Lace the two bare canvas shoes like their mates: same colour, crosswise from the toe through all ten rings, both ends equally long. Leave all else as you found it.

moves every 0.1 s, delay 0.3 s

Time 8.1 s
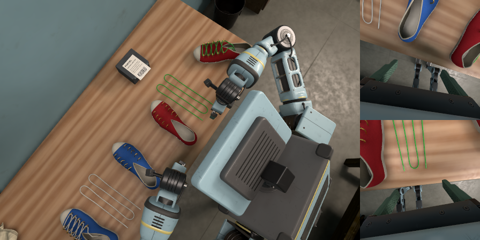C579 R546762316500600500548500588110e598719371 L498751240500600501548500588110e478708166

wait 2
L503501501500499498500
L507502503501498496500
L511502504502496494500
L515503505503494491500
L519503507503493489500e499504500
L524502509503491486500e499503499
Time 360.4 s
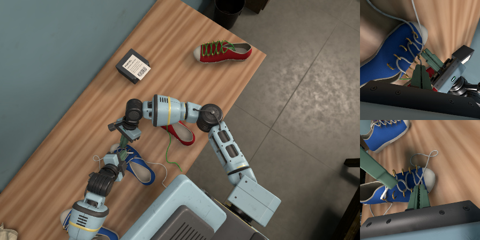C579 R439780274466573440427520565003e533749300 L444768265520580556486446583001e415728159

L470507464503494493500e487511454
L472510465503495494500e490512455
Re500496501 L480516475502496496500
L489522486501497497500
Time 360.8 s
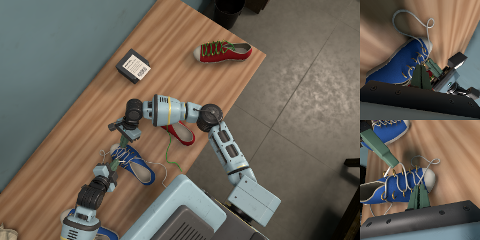C579 R439780274467573440427520565003e533749300 L434770254522576561475444579001e410731147

L495518495501499498500
L498514498
L499506501501499499500
R500500500500500500510 L500502502
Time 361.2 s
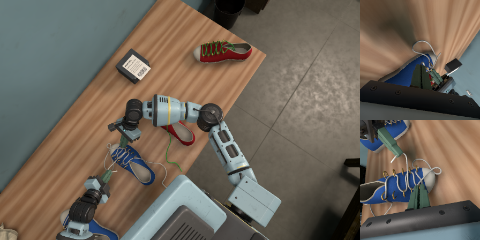C579 R439780273467573440427520565003e533748300 L427777244523573564467444576001e407736132

R500500500500500500509 L499500503500499499500
R501499501 L498499505500499499500
R503494505 L497500506501498499500
R505487508501501499514 L497500507501498498500
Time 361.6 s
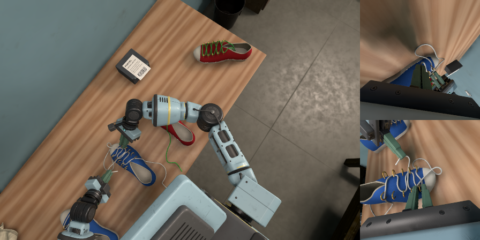C579 R439780273467573440427520565013e533748300 L426780245524572565465443575001e407739132

R505485501504506497500 L497500508501498498500
R503486490507512495500 L497499508501498498500
R502488483508515494500 L497499508501498498500
R501489482509515494500 L497500508501498498500
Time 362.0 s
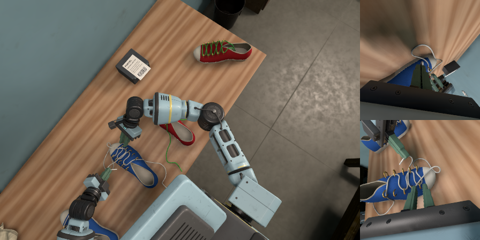C579 R440777275467573441428520566015e534746301 L425780247524571566463444574001e408740133

R501489482509515494500 L499500508501498498500
R501489482509515493500 L500500507
R501489481509515493500 L502500506501500499500
R500489482508515494500 L503500504
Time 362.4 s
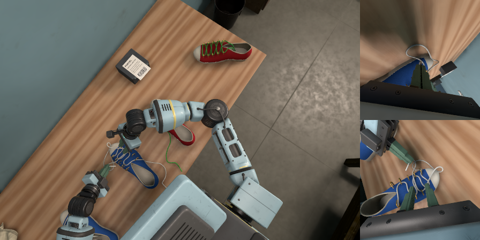C579 R442772268462584461447515584026e537740302 L424780251524569568458444571001e408741136

R500491484507514495500 L503500503
R500493487506511495500 L503500503
R499499492504507496500 L502500502
R498504496 L501500501
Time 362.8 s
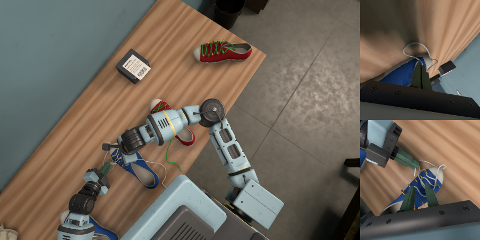C579 R442767262463591479467508594026e532731301 L425780254525568569457444571001e409742138

R499504498
R500501500500500500500
R500500500
hold
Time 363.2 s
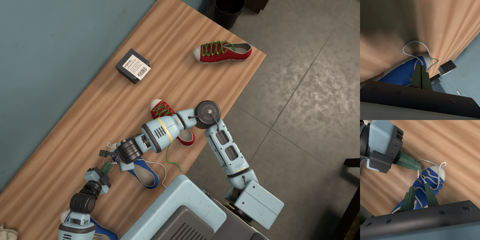C579 R441767258466593489478503598026e527727299 L426780254525568569457444571001e409742139

R500500500500500500494 L500500500500499500500
R500501500 L500500499500497502500
R500501500500500501500 L501499499499496503500
L501499499498494504500
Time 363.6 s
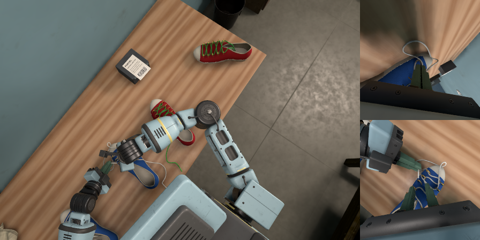C579 R441767258466593490478503598026e527728298 L426780254524568569457444571001e409742139

R500501500499500502500 L501500499498493505500
R499502500499500503500 L505500500499494504500
R499503500499500503500 L509501501e500493503
R500503499499500503500e506502503 L509501501500499499500
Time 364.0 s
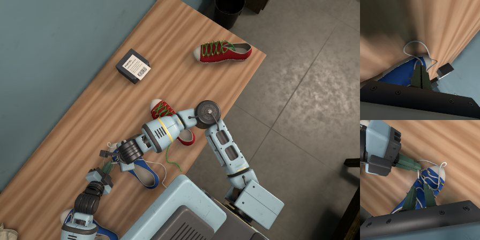C579 R441767258465593489478503598020e527728299 L426779254515570569455443568001e409739139

R500503499499500503500e506502503 L507500501500499497500
R499502499499500504500e506503503 L506501500501497493500
R499503500499500504500e505503502 L505502500502495488500
R499503500499500503500 L504502500502495485500
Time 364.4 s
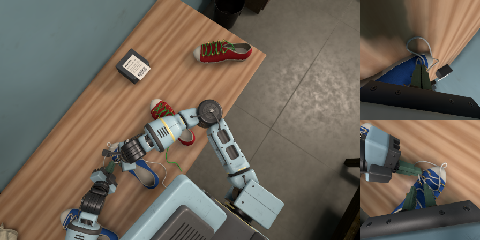C579 R441768257460591488478503597020e529729300 L429780254511571570452442566001e409736140

R500503499499500502500 L504501500503495485500
R500503499499500502500 L504502500503494484500
R500501500499501502500 L504501500502494484500
L503501500502495487500
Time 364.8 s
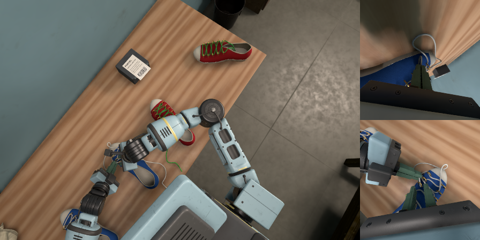C579 R441770257456589486478504597020e531730301 L431780254519566572438451561001e409739138

R500500500500500501500 L503501500502496490500
L503501500501498493500
R500501500500500501500 L502501500501499496500
L501501500501499498500
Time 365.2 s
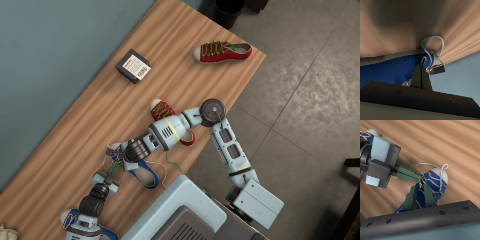C579 R441770257454588486478504598020e532732301 L433781254526559577424464554001e409745136

L500500500
hold
hold
R500501500499499502489
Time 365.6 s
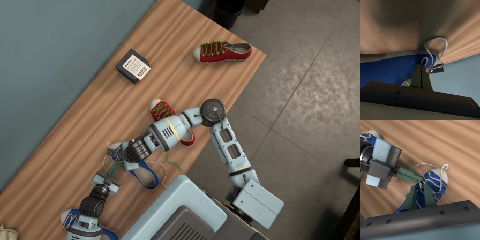C579 R441771257453587486478504598020e533732301 L434781254528556578421468552001e409747135

R499502500498499505500
R499504500497499509500
R499505500496499513500
R500505500495499514500
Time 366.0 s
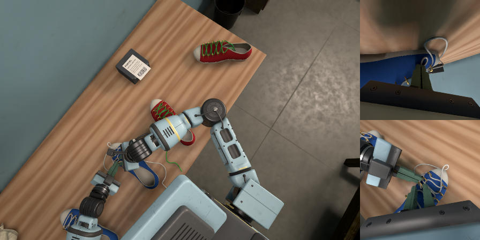C579 R441771257451586485477505597009e534733302 L434781254528556578421468552001e409747135

R500505500495498514500
R499504499496498512500
R499503499497499509500
R498503499498500506500
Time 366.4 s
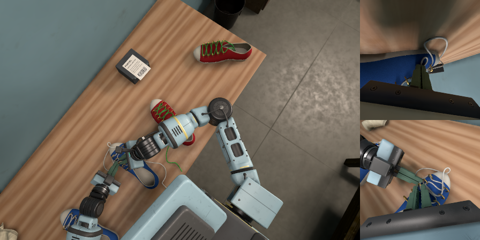C579 R440773257436574478475506597008e541739304 L434781254528556578421468552001e409747135

R497504499499500503500
R496504499
R496503499
R498502499
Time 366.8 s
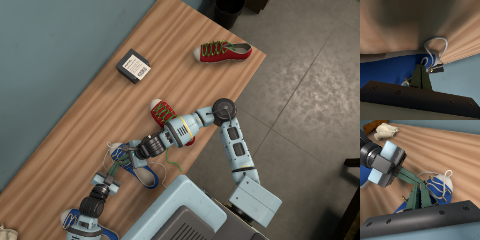C579 R440775256428565474472507596008e547744305 L434781254528556578421468552001e409747135

hold
hold
R500500500500500500492
hold
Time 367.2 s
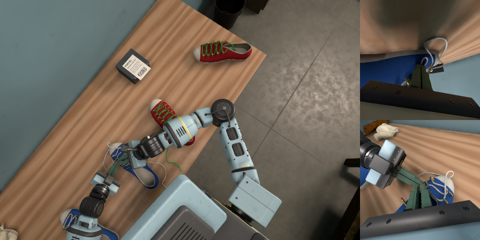C579 R438776256428564474472507596008e546745304 L434781254528556578421468552001e409747135

hold
hold
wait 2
L500500500500500500510
L500500500500500500507
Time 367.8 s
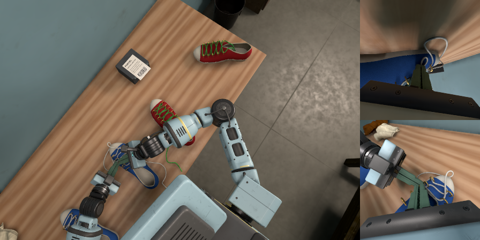C579 R438776256428564474472507596003e546745304 L434781254528556578421468552001e409747135

hold
hold
R501499500500500499500 L499499498
R503498501501501496500 L498496494
R505495501501503492500 L498490491
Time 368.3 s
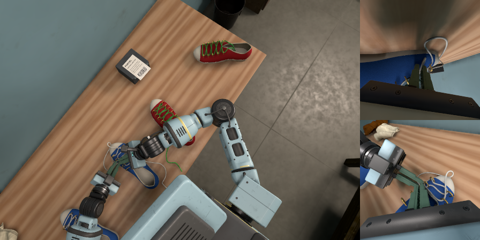C579 R438776256428564474472507596003e546745304 L434781254528556578421468552006e409747135

R508493501502504489500 L499484492499501499500
R509490502502503489500 L503477497499502498512
R510486505501499492500 L509470503498503497500
R510482508501496494500e504483503 L515472508498504496500
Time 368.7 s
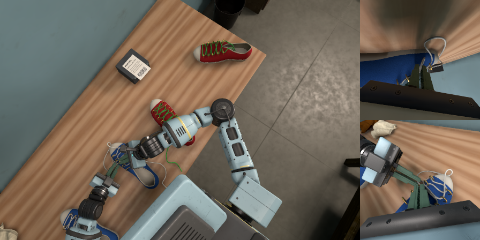C579 R440775256432569476475508596003e545743304 L433779252528556578421468552006e409746132

R510480510500493495500e505484503 L518483511498505496500e501491518
R508482509499492496500e505489502 L515493511498504497500
R504487507499494498500 L509501508499502498500
R502493504500497499500 L503503505
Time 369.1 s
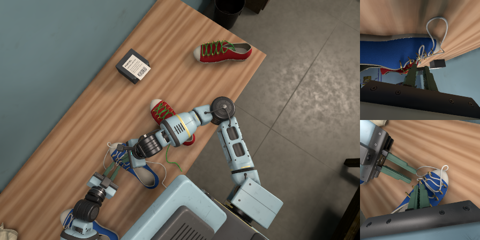C579 R444769258441578478475509597003e544736305 L437768253534557575422473556018e408742135

L501502502
hold
hold
hold
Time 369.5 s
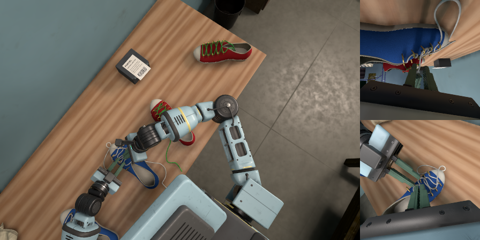C579 R447763261447580472467511594003e545733305 L441767256539557572423476560018e409741140

L501502502500498500496
L502503503501496499500
L503504505501494498500
L503505505501493498500
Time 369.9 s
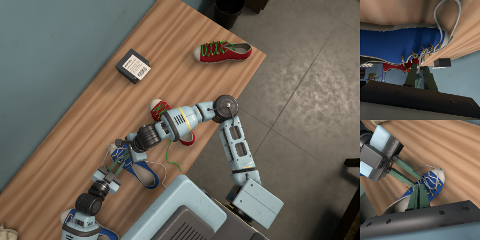C579 R447763261447580472467511594003e545733305 L441767256538557573423476559018e409741140

L503504505501495499500
L503503503501497499500
hold
L500500500500499500500
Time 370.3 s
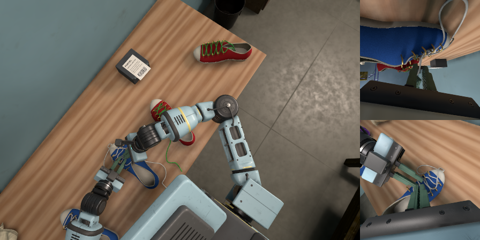C579 R447763261447580473467511594003e545733305 L442769259533555577418477552014e409741140

hold
L500500500500500500486
hold
hold
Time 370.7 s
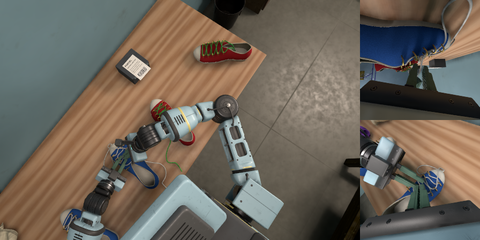C579 R447763261447580473467511594003e545733305 L443769259531554578416477550014e409741141

hold
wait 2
R500499500500500500510
R500499500500500500507
hold
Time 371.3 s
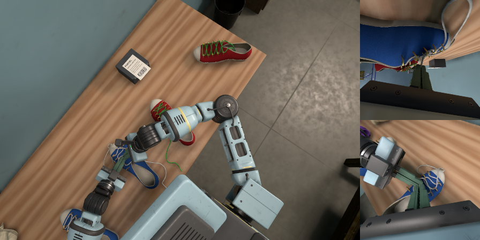C579 R447763261447580472467511594003e545733305 L443769259532554578416477550001e409741141

hold
hold
R502498501
R504495503
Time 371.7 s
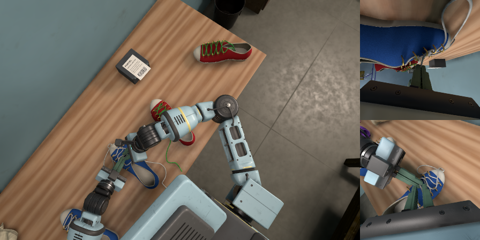C579 R447762261447580472467511594013e545733305 L443769259532554578416477550001e409741141

R506491504
R507491503499500499500 L500500500500501501500
R508494503497499498500 L500500501500504502500
R507499504495499496517 L500500503499507505500
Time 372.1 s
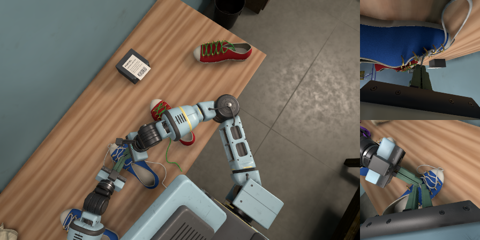C579 R447761262447580473467511594009e546733306 L443769259532554578416477550001e409741141

R505504504493500495500 L500501504498511508500
R504506504493500494500 L500500504499514509500
R505506504493499494500 L500501504499515509500
R504506503492499494500 L500500505499515509500
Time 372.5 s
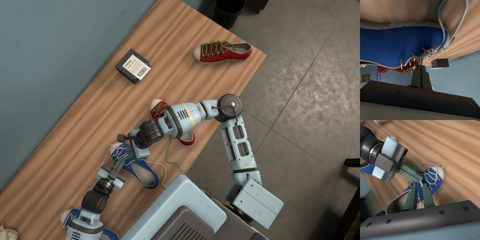C579 R451759263450580468467517593022e548732306 L443769260535557575422473557001e409741142

R505506503492500494500 L501500505499516510500
R505506503493500494500 L501500504499516510500
R505506503493499494500 L500501504498515510500
R504506503492499494500 L500501505498515510500
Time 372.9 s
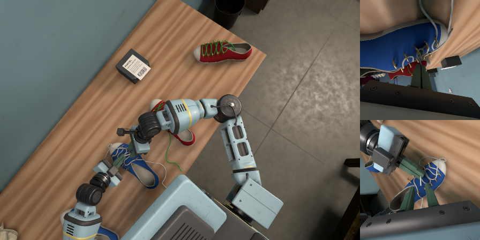C579 R453762265458580458469531590026e548734306 L443769262543563565442465573001e411741148

R504506503492500494500 L500500505499515510500
R505506503493500494500 L500500504499515510500e508490519
R505506503493499494500 L500500504499515510500e509490520
R505506504493499494500 L500501505499515509500e510490520
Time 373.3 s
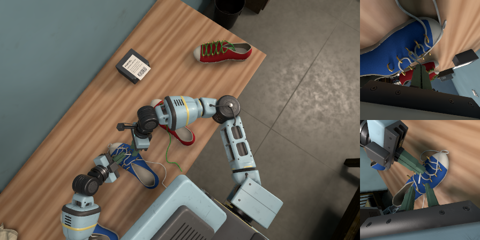C579 R455764266466578448472544585026e548737306 L443769264546571552467459585001e414740157

R505506504493500494500e500501500 L500501505499515509500
R504506503493500494500 L500500504499515510500
R504505503493499495500 L500500504498515510500
R504506503493499495500 L500501505498515510500
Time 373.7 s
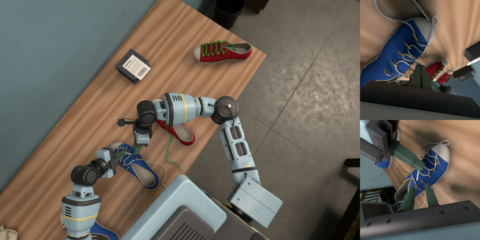C579 R457767268473575440476556580026e547739306 L443770266547579540494457590001e418736165

R504505503493500495500 L500501505499515510500
R503505501494500496500 L500500504499515510500
R503506499496500496500 L500500504499515510500
R501507497497500497500 L500501504499514509500
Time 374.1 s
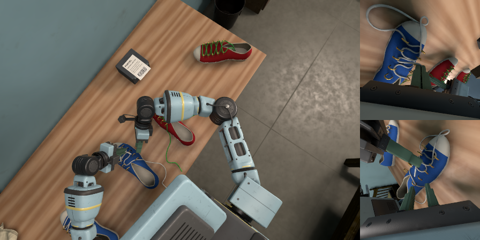C579 R459769269480570431480566573026e546741305 L443770268542586528521461589001e424732174

R499507495 L500502504499512508500
R499505495 L500505503499508505500
R499503496 L500508501
R499502497 L500508500500501501500
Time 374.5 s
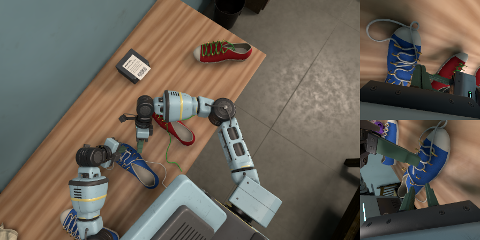C579 R460772268483566427484571568026e545743305 L443770269535592518546467582001e431728182

hold
L500501500
hold
hold
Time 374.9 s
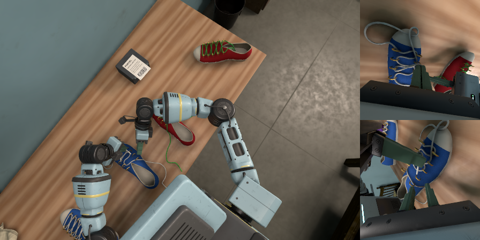C579 R459773267483566427484571569026e545744304 L443773270532593515552469580001e434729185

R500500500500500500494 L502501499500498498500
R500501500 L504502498500496497500
L506503496500496497500
R500501499 L507503496501497498500
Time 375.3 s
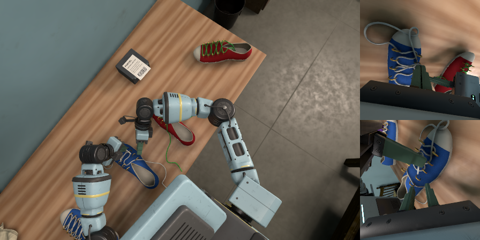C579 R459773267483566427484571569026e545744304 L443773270532593516552469580001e434729185

R500501498 L505503496502498499500
R500501498 L504502497504498499500
R499502499 L503501498509495499500e482504480
R499502498 L503500498512493500500
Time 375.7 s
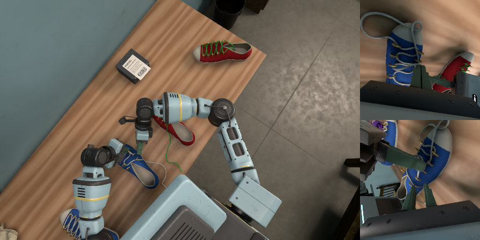C579 R459773267483566427484571569020e545744304 L446774268535592518546466582001e431731182

R500501498500501500500 L503499497514492500500
R500501498 L503499498515492500500
R500501499 L502499498515492500500
L503499498514492500500
